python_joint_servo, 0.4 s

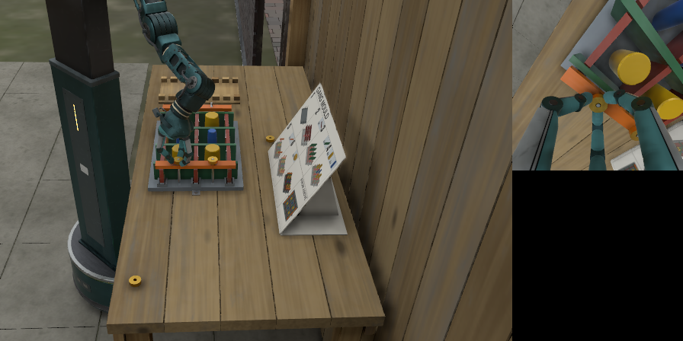R joints 106 40 41 -38 -93 -72, -117 -441 103, 0 0 -100, 85 -52 0, 21, tips 0 -17 151, 17 10 151, -18 10 152. Torso joints 818. Base. Camera -1028 -1502 1054, 63 52 -58, 66 -75 5
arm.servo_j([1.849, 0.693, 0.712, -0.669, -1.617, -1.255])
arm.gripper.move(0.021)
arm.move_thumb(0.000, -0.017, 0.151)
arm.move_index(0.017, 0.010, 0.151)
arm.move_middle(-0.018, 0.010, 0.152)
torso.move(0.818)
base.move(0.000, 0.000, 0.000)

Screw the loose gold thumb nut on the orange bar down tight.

arm.servo_j([1.862, 0.830, 0.431, -0.598, -1.636, -0.990])
arm.gripper.move(0.007)
arm.move_thumb(0.000, 0.004, 0.139)
arm.move_index(-0.011, -0.006, 0.132)
arm.move_middle(0.012, -0.008, 0.132)
